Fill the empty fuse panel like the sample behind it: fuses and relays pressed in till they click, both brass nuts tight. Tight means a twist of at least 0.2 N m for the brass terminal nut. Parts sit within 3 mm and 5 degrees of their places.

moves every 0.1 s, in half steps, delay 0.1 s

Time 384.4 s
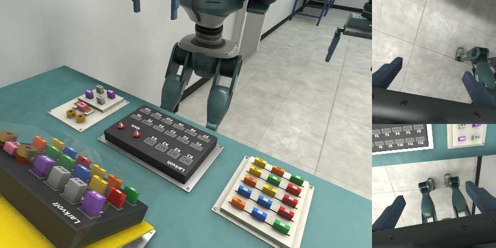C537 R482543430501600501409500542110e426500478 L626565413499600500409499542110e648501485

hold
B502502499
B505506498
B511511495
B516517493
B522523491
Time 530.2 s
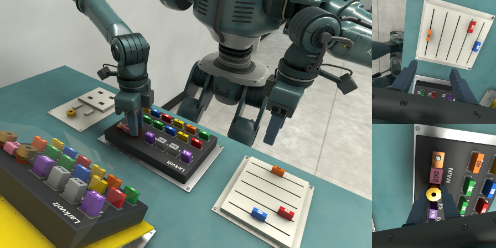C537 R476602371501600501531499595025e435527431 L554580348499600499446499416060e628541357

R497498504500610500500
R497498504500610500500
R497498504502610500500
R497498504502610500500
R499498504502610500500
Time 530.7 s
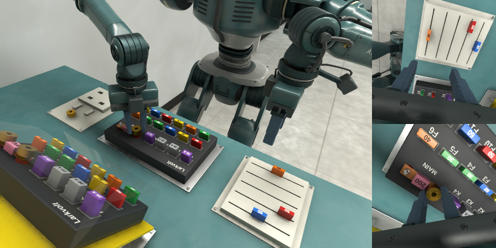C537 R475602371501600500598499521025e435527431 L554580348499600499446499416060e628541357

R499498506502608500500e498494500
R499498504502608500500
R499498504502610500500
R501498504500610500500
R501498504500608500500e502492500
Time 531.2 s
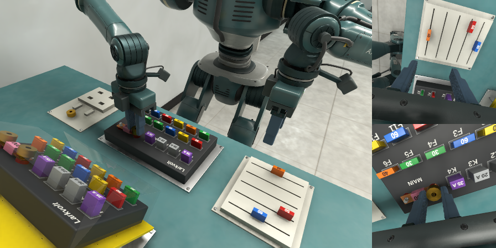C537 R475602371500600500569500427025e435527431 L554580348499600499446499416060e628541357

R501498504500608498500
R501498504500610498500
R502498502500610498500
R502498502500608498500
R502498502500600500500e503494496
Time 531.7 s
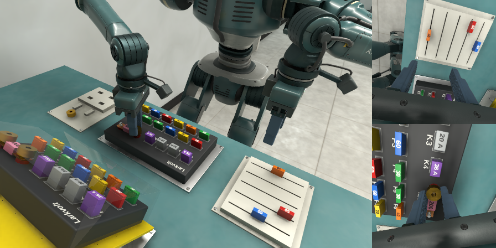C537 R475602372500600501473501404025e435526431 L554580348499600499446499416060e628541357

R502498502500564500500
R502498500500524500500
hold
hold
R502498500500500500510
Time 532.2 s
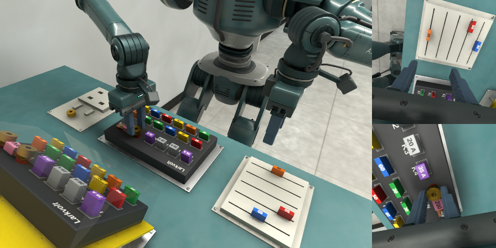C537 R475602372500600501439501421025e435525431 L554580348499600499446499416060e628540357

R502498500500500500507
hold
hold
R498500500500492500500
R500500500500454500500
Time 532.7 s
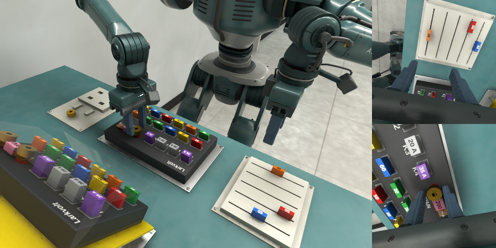C537 R475602372500600501439501421032e435525431 L554580348499600499446499416060e628540357

R500500500500414500500
R500500502500394500500
R498500500500390500500
R498500500500390500500
R500500500500390500500
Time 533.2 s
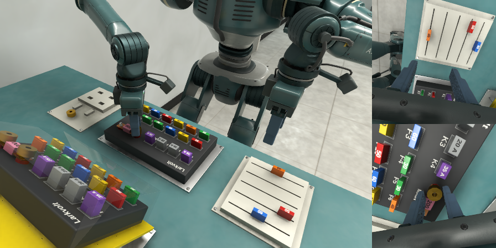C537 R475602372501600501519500402032e435526431 L554580348499600499446499416060e628540357

R500500500500392500500
R500500500500392500500
R500500500500390500500
R500500500500390500500
R500500500500390500500e500496498
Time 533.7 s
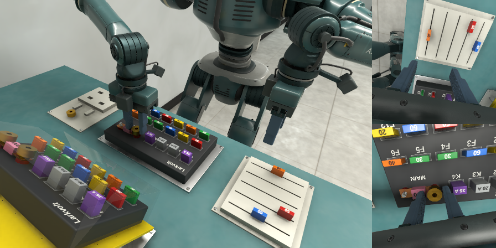C537 R475602372501600501594500466032e435527431 L554580348499600499446499416060e628540357

R500500500500392500500
R500500500500392500500
R500500500500392500500
R500500500500390500500
R500500500500390500500
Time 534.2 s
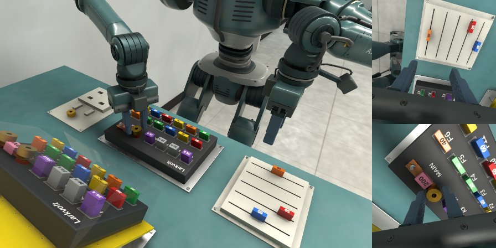C537 R475602372500600501578499563032e435527431 L554580348499600499446499416060e628541357

R500500500500392500500
R500500500500390500500
R500500500500390500500
R500500500500392500500
R500500500500392500500
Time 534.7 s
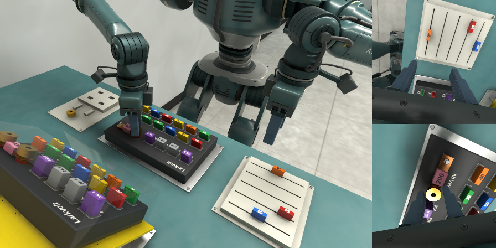C537 R475602372500600501487500599032e435528432 L554580348499600499446499416060e628541357

R500500500500390500500e500492498
R500500500500390500500
R502500500502390500500
R500500500500390500500
R500500500500392500500
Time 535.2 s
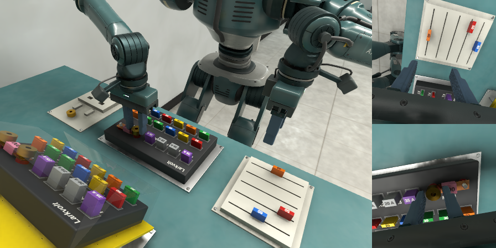C537 R475602372501600501408500539032e435527431 L554580348499600499446499416060e628541357

R500500500500392500500
R500500500500398500500
R500500500500436500500
R500500500500478500500
hold
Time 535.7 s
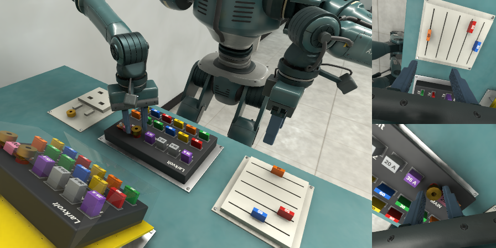C537 R475602372501600501407501462032e435528432 L554580348499600499446499416060e628541357

R500500500500500500468
hold
hold
hold
R500500500500508500500
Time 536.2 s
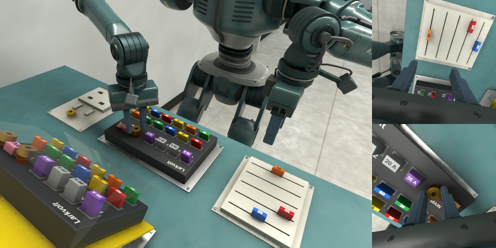C537 R475602372501600501408501462026e435528432 L554580348499600499446499416060e628541357

R500500500500540500500
R500500500500574500500
R500500500500592500500
R500500500500594500500e500494500
R500500500500594500500
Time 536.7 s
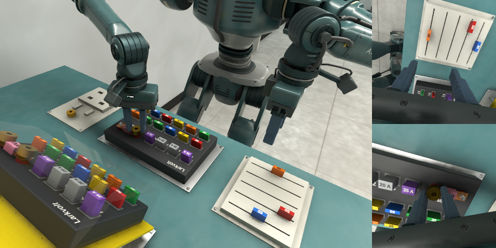C537 R475602372501600501401501517025e435528432 L554580348499600499446499416060e628541357

R500500500500594500500
R498500500500596500500
R498500500500596500500
R498500502500594500500
R498500502500594500500e500492498
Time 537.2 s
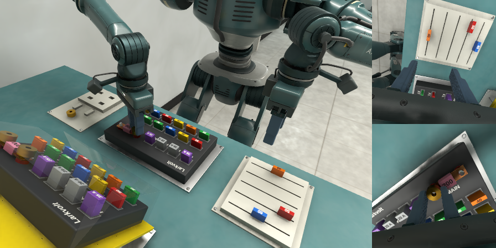C537 R476602372501600501451500587025e435528431 L554580348499600499446499416060e628541357

R498500502500594500500
R498500502500592500500
R498500502500584500500
R498500502500570500500
R498500502500554500500
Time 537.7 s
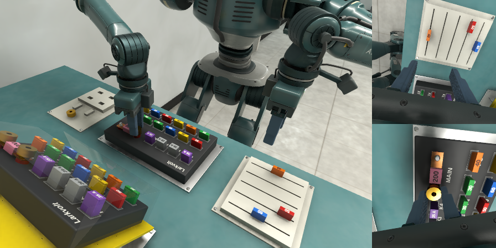C537 R476602372501600501531499595025e435527431 L554580348499600499446499416060e628541357

R497500504500538500500
R497500504500522500500
hold
hold
R500500502502502500510
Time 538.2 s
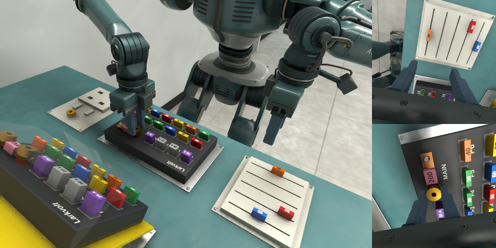C537 R475602372501600500551500586025e435527431 L554580348499600499446499416060e628541357

R500500502502502500508
hold
hold
R498498502
R491484504500494500500
R480470510500488500500
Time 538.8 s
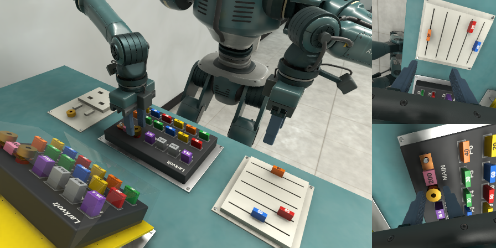C537 R475601372501600501552499586033e435527431 L554580348499600499446499416060e628541357

R462476519500478500500
R446490529500470500500
R439500531500466500500
R439500531500464500500
R439500533500464500500
